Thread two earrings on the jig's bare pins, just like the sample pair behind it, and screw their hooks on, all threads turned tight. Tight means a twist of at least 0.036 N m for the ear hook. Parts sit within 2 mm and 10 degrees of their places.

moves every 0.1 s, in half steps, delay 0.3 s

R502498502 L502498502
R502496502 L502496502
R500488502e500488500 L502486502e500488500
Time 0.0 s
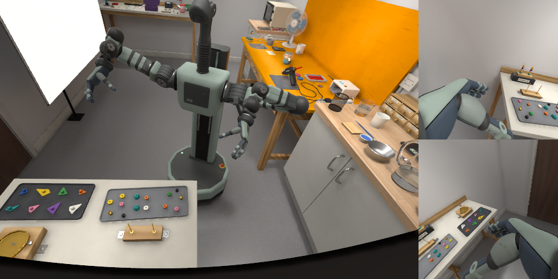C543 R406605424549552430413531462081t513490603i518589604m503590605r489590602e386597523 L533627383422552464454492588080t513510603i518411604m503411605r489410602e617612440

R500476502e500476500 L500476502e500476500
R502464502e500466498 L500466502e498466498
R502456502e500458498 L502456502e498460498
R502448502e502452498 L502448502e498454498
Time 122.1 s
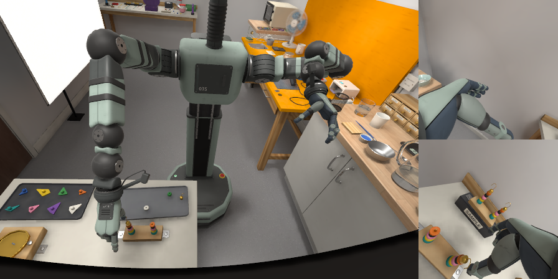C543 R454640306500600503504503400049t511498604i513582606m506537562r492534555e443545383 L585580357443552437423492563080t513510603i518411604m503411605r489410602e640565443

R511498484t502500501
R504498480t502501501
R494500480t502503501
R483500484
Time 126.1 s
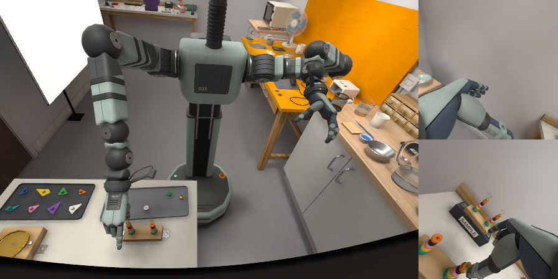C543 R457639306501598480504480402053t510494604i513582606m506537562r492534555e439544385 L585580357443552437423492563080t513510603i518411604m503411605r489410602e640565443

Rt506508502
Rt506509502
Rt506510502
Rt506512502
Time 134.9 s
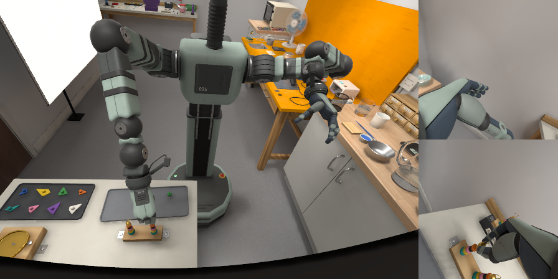C543 R473638315500600500531500405002t513529604i513549605m505538553r492536547e445540385 L586580357443552437423492563080t513510603i518411604m503411605r489410602e640565443

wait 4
R500512502500504500500
R500522502500508500500
R500522502500508500500
R498514502
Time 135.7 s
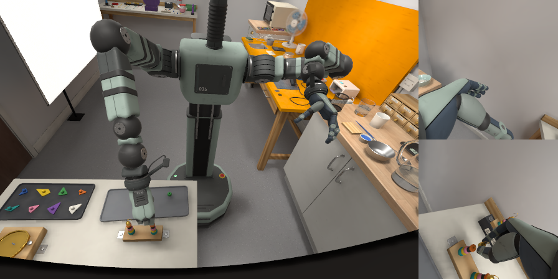C543 R473638314500600500531500405002t513529604i513549605m505538553r492536547e445540385 L586580357443552437423492563080t513510603i518411604m503411605r489410602e640565443

R498512502
R498510502
hold
hold
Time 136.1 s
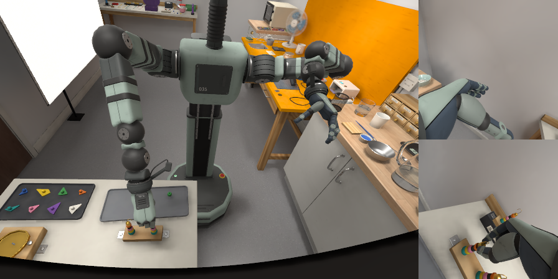C543 R473643314500600500527500404002t513529604i513549605m505538553r492536547e446543383 L586580357443552437423492563080t513510603i518411604m503411605r489410602e640565443

hold
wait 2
R500502502500514500500
R500502502500530500500
R498500502500546500500
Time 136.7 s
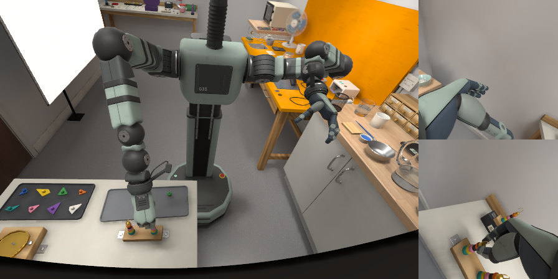C543 R473644314500600500527500404001t513529604i513549605m505538553r492536547e446544382 L586580357443552437423492563080t513510603i518411604m503411605r489410602e640565443

R498502502500560500500
R498502502500566500500t502511496i501491497
R498502502500564500500
R498500502500540500500
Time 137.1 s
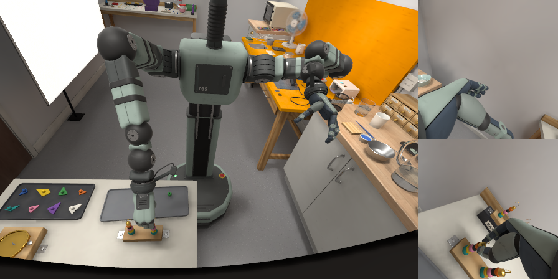C543 R473644314500600500507500400001t512529604i513549605m505538553r492536547e450543382 L586580357443552437423492563080t513510603i518411604m503411605r489410602e640565443

R498500502500514500500
hold
hold
Rt502509498i501493498
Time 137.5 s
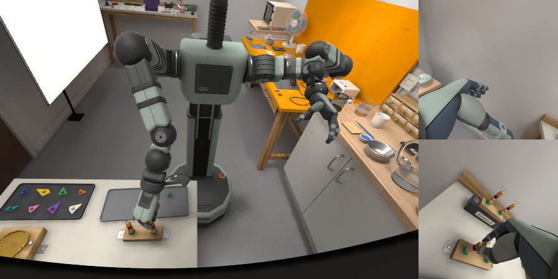C543 R473644314500600500466500406001t512529604i513549605m505538553r492536547e460545380 L586581357443552437423492563080t513510603i518411604m503411605r489410602e640565443

Rt500503499i500498499
Rt500499500i500501500
hold
Rt500499500i500501500
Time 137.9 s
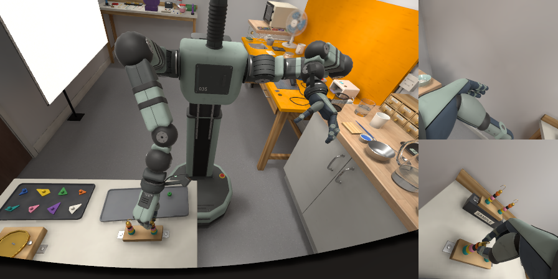C543 R473644314500600500465500406002t513529604i513549605m505538553r492536547e460545380 L586580357443552437423492563080t513510603i518411604m503411605r489410602e640565443

Ri500501500
Rt500497500i500503500
Rt500493500i499507500m500499502r500499502
Rt500489500i499510500m500500504r500499504
Rt500488500i499512500m500499507r500499504
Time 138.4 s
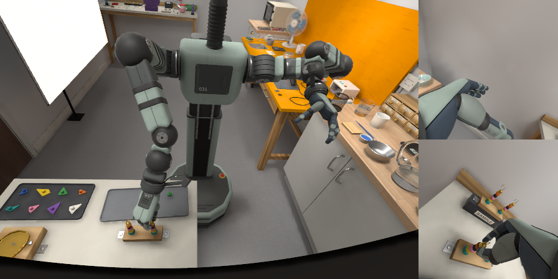C543 R473644314500600500465500406005t512527604i513551605m505538553r492536547e460545380 L586580357443552437423492563080t513510603i518411604m503411605r489410602e640565443

Rt500488500i500512500m500500504r500499505
Rt500489500i500512500m500500505r500499504
Rt500489500i500512500m500500504
Rt500488500i500512500r500500502
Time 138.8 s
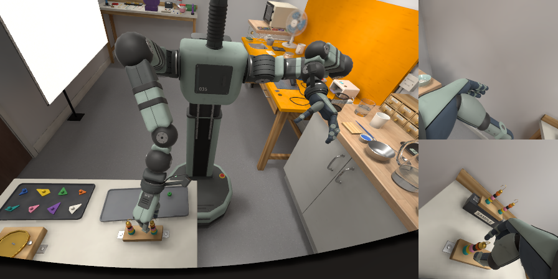C543 R473644314500600500465500406021t512516605i512562605m506537558r492534551e460545380 L586580357443552437423492563080t513510603i518411604m503411605r489410602e640565443

Rt500489500i500510500
hold
hold
hold
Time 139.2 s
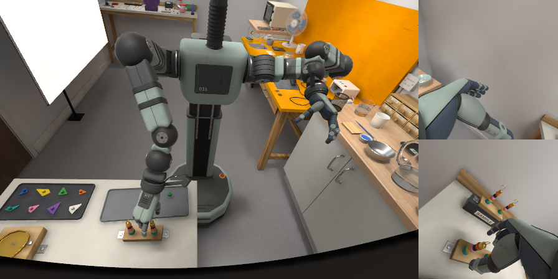C543 R473644314500600500465500406042t512503605i512577605m505537562r492534555e460545380 L586580357443552437423492563080t513510603i518411604m503411605r489410602e640565443

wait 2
R498496502
R498484502500498500500
R498470502500496500500
R498460500500490500500
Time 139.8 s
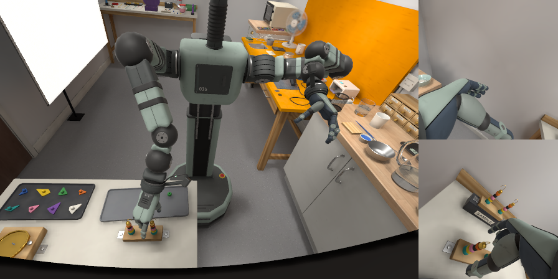C543 R473644314500600500465500406050t512497605i512581605m505537562r492534555e460545380 L586580357443552437423492563080t513510603i518411604m503411605r489410602e640565443

R497460493500482500500
R496474481502468498500
R494490470504458499500
R494498470504458499500
